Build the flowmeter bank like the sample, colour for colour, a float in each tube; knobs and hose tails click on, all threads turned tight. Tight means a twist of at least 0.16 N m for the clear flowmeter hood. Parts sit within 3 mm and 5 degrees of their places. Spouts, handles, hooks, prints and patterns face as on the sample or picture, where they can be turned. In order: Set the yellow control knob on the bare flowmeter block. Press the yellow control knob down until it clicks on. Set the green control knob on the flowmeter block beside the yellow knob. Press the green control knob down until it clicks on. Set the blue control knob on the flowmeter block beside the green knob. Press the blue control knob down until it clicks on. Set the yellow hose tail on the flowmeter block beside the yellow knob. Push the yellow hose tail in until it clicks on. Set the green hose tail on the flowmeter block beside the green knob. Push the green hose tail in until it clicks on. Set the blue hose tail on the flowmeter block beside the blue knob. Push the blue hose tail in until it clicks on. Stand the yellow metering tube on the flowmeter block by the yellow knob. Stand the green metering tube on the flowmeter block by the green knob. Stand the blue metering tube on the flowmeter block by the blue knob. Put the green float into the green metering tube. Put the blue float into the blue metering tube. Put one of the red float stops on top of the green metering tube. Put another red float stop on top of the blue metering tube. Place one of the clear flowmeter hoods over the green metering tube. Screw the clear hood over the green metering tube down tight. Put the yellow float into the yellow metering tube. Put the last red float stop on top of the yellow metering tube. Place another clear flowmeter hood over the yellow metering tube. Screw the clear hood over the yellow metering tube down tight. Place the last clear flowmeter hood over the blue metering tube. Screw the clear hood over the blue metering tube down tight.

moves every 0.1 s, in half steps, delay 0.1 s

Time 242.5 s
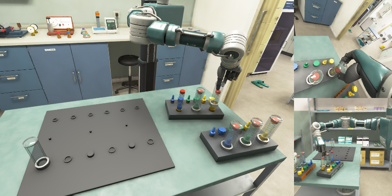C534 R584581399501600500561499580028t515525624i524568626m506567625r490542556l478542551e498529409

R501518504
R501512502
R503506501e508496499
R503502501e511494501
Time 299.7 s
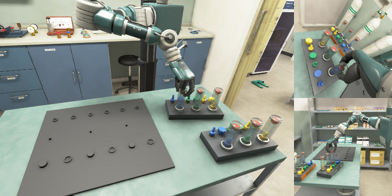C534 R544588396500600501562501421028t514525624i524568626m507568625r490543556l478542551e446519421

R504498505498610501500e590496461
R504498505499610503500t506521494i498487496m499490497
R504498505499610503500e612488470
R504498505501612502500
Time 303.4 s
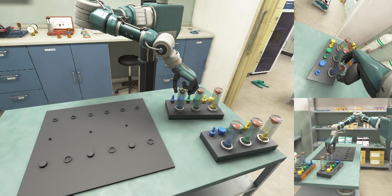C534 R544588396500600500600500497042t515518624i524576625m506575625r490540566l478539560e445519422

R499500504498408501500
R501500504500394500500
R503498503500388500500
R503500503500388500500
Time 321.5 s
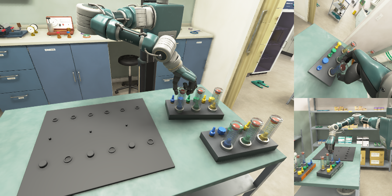C534 R544589396501600500599499516034t515523625i524571625m506572625r490540566l478539560e446523420

R501500502500510500500t500500499i500499501
R501500502500530500500t501508498i499498499m500495498l501500499
R501500502501554502500t501516496i499494498m500491497r500500497l501500497
R501498504500566500500t502518496i499492498m500490497
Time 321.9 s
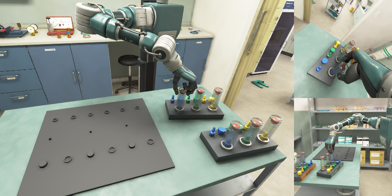C534 R544589396500600500600500506031t515524624i524570626m506570625r490540566l479539559e445522421

R501498504500568500500i499491498r500500497l501500497
R501498504500568500500t502517495r500500497l501500497e495500504
R501498504500566500500t502517495i498490498m499490497e496522499
R501498504500564500500t502518495r500500497l500500498
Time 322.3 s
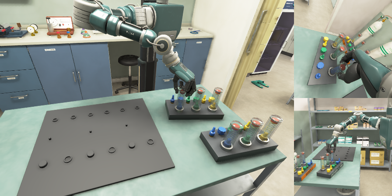C534 R544589396499600500592501460029t515526624i524569625m507570625r490540562l479539556e443519423

R501498502500562500500t503519494m500489496r500501497l500500498
R503498501500560500500i499489497l500501498
R503498501499558498500r500501498
R501498502499558498500r500501498l500501499
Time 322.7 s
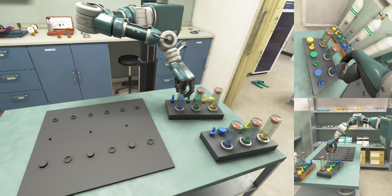C534 R544589396499600500566501425028t515526624i524569625m506569625r490541558l479540553e446523421

R501498502500558500500e546494480
R501498502501558502500
R501498502501558502500t502520494m499490497r499501499l500501499
R501498502500560500500
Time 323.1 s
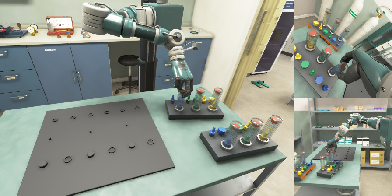C534 R544589396500600500530500405028t515526624i525569625m507569625r490542557l478541552e455522416

R501498502500560500500
R501498502500558500500e558488484
R501498502501558502500
R499498503501558502500e553490488
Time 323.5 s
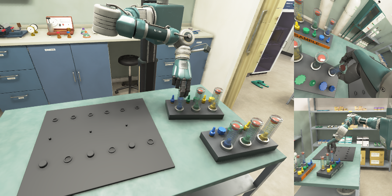C534 R544589396500600501488501401028t514526624i525568625m506569625r489542556l478542551e466522412

R499498503500550500500
R499498503498534501500t507520495r500501500
R497498503500524500500
R499498504500498500500t509521494
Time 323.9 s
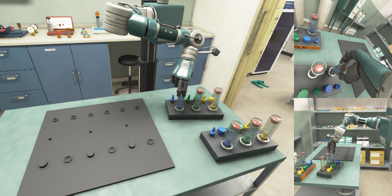C534 R544589396500600500456500410028t511526624i525568625m506569625r489543556l478542551e475521410

hold
hold
hold
Rt509521494i497491498
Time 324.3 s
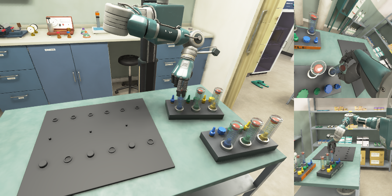C534 R544589396500600500457500410028t513526624i525568625m506569625r490543556l478542551e475521411

Rt508518495i497492498m500492497
Rt503508499i499497499m500496499
R501496502t500499500i501500500m500501500
Rt500499500i500501500
R501494502t500499500i500502500m500502500
R501484504t500499500i500502500m500502500
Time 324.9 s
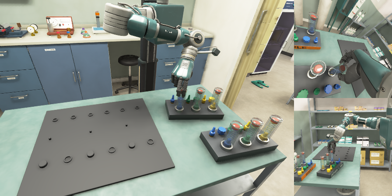C534 R544589396500600500457500410032t512523624i525570625m506570625r490543556l478542551e475521411

R501472504t501496500i500504500m500504500
R498456507500498500500t502493500i499506500m500505500r500500503l500499501
R496444512500496500500r500498506l501498505
R484436533500484500500t502497500r500499504l501499504e468466513
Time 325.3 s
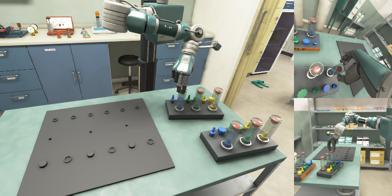C534 R544582397500600500457500410042t514518624i525575625m506575625r490543558l478541552e474519411

R471436556500472500500m500501500r500498505l500499503e445464519
R461436572500466500500l500500502e436470524
R461440572500466500500r500498503e439478525
R468458562500470500500r500500502l501500502e444484523
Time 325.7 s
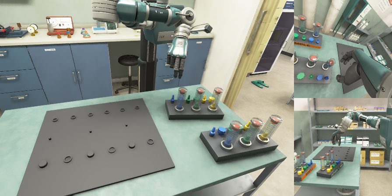C534 R537569408500600500475500403045t515516624i524576625m506577626r490540564l478539556e464512415

R478476546500476500500r500500502
R488496527501486502500i499500500l500500502
R496508512l500500502
hold
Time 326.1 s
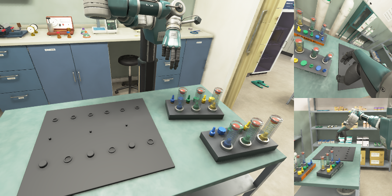C534 R533565416500600500490500401046t515516624i524577625m506577626r490540566l478539559e456510418

R501504504500500500500
hold
hold
hold
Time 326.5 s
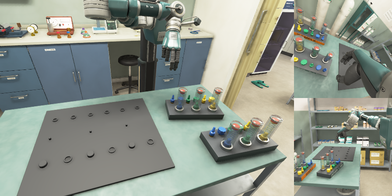C534 R533566416500600500490500401046t515516624i523577625m506577626r490540566l478539560e456510418

hold
hold
R503498503
hold
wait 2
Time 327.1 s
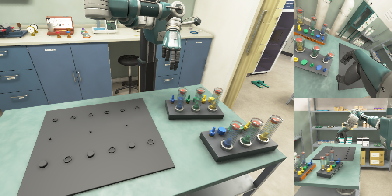C534 R533566416500600500490500401046t515516624i523577625m506577626r490540566l478539560e457510418

hold
hold
hold
hold
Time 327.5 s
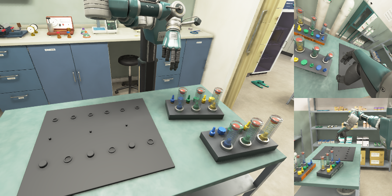C534 R533566416500600500490500401046t515516624i523577625m506577626r490540566l478539560e457510418

hold
hold
hold
hold
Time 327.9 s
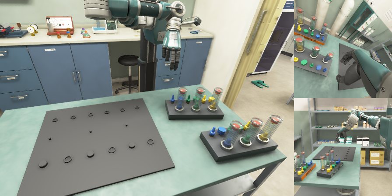C534 R533566416500600500490500401046t515516624i523577625m506577626r490540566l478539560e457510418

done
